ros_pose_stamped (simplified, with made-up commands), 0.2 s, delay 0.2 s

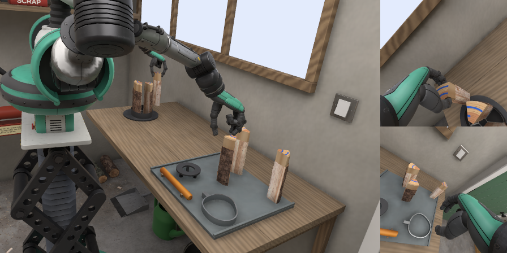R 416 -324 297, 1 -2 -100, 99 -11 1, 42, tips 15 18 125, 24 75 126, 7 75 125, -10 40 66, -21 39 60. L 545 576 239, 1 1 -100, -100 2 -1, 34, tips 15 -20 124, 24 -68 125, 6 -70 125, -10 -43 56, -22 -42 51. Base. Camera -74 -1015 643, 44 81 -38, 89 -43 11
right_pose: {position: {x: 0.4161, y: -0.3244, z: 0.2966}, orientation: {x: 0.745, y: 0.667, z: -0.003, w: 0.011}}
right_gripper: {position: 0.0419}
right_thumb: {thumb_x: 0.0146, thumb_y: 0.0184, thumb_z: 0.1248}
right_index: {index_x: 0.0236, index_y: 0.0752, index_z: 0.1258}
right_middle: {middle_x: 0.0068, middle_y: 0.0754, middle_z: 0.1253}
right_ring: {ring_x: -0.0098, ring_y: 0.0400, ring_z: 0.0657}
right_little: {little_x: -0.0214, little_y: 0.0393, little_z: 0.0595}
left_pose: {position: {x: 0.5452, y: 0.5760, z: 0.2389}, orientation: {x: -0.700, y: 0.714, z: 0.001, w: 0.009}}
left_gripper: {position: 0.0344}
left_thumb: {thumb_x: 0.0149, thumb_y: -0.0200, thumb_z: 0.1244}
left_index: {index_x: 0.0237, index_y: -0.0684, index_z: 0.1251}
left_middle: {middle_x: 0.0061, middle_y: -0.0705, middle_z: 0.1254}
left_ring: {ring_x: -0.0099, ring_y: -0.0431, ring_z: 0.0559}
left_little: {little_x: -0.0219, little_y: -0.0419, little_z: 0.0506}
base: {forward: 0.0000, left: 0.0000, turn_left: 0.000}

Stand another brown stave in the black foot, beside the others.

right_pose: {position: {x: 0.4153, y: -0.3248, z: 0.2969}, orientation: {x: 0.745, y: 0.667, z: -0.003, w: 0.011}}
right_gripper: {position: 0.0418}
right_thumb: {thumb_x: 0.0147, thumb_y: 0.0185, thumb_z: 0.1248}
right_index: {index_x: 0.0236, index_y: 0.0753, index_z: 0.1258}
right_middle: {middle_x: 0.0068, middle_y: 0.0752, middle_z: 0.1252}
right_ring: {ring_x: -0.0098, ring_y: 0.0400, ring_z: 0.0653}
right_little: {little_x: -0.0209, little_y: 0.0393, little_z: 0.0590}
left_pose: {position: {x: 0.5109, y: 0.5743, z: 0.2346}, orientation: {x: -0.700, y: 0.714, z: -0.001, w: 0.013}}
left_gripper: {position: 0.0196}
left_thumb: {thumb_x: 0.0162, thumb_y: -0.0390, thumb_z: 0.1199}
left_index: {index_x: 0.0226, index_y: -0.0598, index_z: 0.1230}
left_middle: {middle_x: 0.0055, middle_y: -0.0598, middle_z: 0.1223}
left_ring: {ring_x: -0.0100, ring_y: -0.0434, ring_z: 0.0559}
left_little: {little_x: -0.0212, little_y: -0.0411, little_z: 0.0513}
base: {forward: 0.0000, left: 0.0001, turn_left: 0.000}
